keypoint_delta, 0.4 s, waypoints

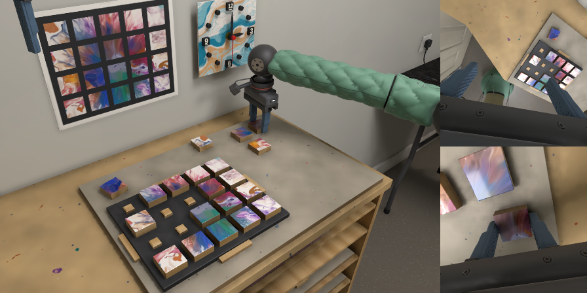R 124 579 977, 0 100 0, -52 0 86, 50. L -314 180 487, 0 100 0, 58 0 81, 110. Camera 611, 0 56 83, 100 -1 0

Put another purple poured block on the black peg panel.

R500493499495501511504499494 L500500500500499500500500500
